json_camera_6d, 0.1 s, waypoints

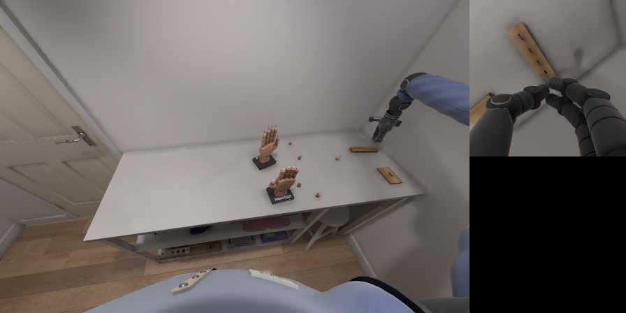R 870 -108 953, 29 57 77, 56 -75 35, 0, tips 0 -9 176, 15 9 178, -15 7 178. Base. Camera 1611, -1 -67 -75
{"arm": {"position": [0.870, -0.108, 0.953], "rotation": [-0.779, -0.327, 0.535, 0.557, -0.753, 0.350], "gripper": 0.000, "thumb": [0.000, -0.009, 0.176], "index": [0.015, 0.009, 0.178], "middle": [-0.015, 0.007, 0.178]}, "base": [0.000, 0.000, 0.000]}

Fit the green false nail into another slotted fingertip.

{"arm": {"position": [0.829, -0.108, 0.947], "rotation": [-0.906, -0.153, 0.394, 0.352, -0.788, 0.504], "gripper": 0.000, "thumb": [0.000, -0.007, 0.176], "index": [0.015, 0.008, 0.178], "middle": [-0.015, 0.008, 0.178]}, "base": [0.000, 0.000, -0.001]}
